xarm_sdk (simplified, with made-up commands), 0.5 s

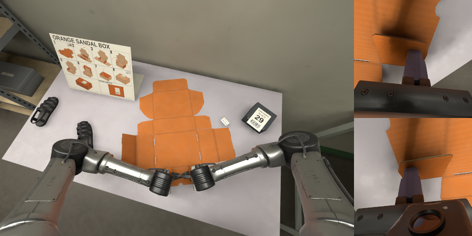R 212 -91 48, 0 0 -100, 99 11 0, 0. L 195 57 37, 0 0 -100, -99 -10 0, 0. Base. Head 0 69. Camera 216 0 803, 36 0 -93, 0 -100 0
right.set_servo_cartesian([212.3, -90.6, 47.5, -179.9, 0.1, 96.1])
right.set_gripper_position(0)
left.set_servo_cartesian([195.4, 56.6, 36.8, 179.9, 0.1, -84.0])
left.set_gripper_position(0)
base.move(0.0, 0.0, 0.0)
head.move(0.0, 68.7)

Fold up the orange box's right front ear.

right.set_servo_cartesian([211.8, -82.8, 21.6, -180.0, 0.2, 96.1])
left.set_servo_cartesian([195.6, 56.3, 36.5, 180.0, 0.1, -84.0])
left.set_gripper_position(4)
base.move(0.0, 0.1, 0.0)
head.move(-0.1, 68.7)
